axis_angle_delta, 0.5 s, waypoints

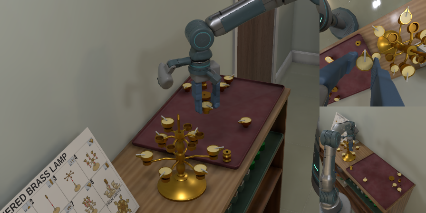R 572 150 1087, 1 0 -100, 90 44 1, 39. Base. Camera 515 1593 1961, 11 -85 -51, -99 -9 -6

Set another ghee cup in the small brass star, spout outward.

position: 2.0 11.1 2.0; rotation: -0.64 0.74 0.20 0.4; gripper: 2.9
base: 0.0 0.0 0.0
